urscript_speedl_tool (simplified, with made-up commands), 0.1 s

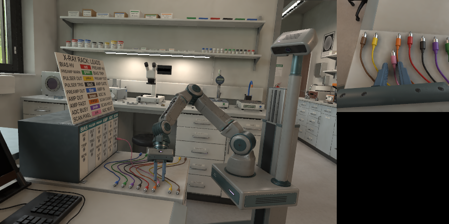R -14 418 917, 2 81 -59, -100 0 -3, 22. Base. Camera 439, 1 15 99, 100 -6 0

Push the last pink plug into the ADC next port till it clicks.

speedl(in_tool([0.034, 0.001, 0.025, 0.00, 0.00, 0.00]), a=5)
rq_move(205)
set_base([0.000, 0.000, 0.00])
